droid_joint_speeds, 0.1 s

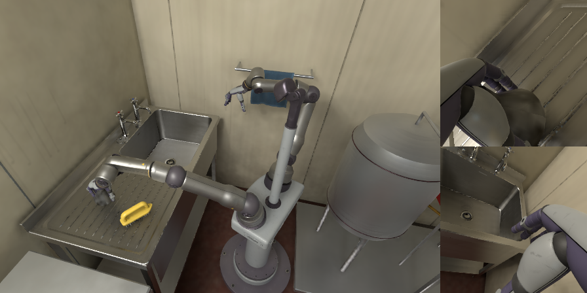R joints -36 -7 106 -40 64 42, 395 -212 1186, 0 0 -100, 100 0 0, 106, tips 16 -12 136, 28 115 137, 5 116 138, -18 116 134. L joints 24 45 37 -5 54 -23, 631 583 961, 0 0 -100, -99 -11 0, 89, tips 17 2 137, 27 -101 138, 6 -105 138, -16 -100 134. Camera -304 881 1953, 46 -62 -64, -80 -60 1

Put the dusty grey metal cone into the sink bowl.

[0.00, 0.00, 0.00, 0.00, 0.00, 0.00, 0.00, 0.000, 0.000, 0.000, 0.000, 0.000, 0.000, 0.000, 0.000, 0.000, 0.000, 0.000, 0.000, 0.00, -0.02, 0.02, 0.00, 0.00, 0.00, 0.30, 0.000, 0.000, 0.000, 0.000, 0.000, 0.000, 0.000, 0.000, 0.000, 0.000, 0.000, 0.000]
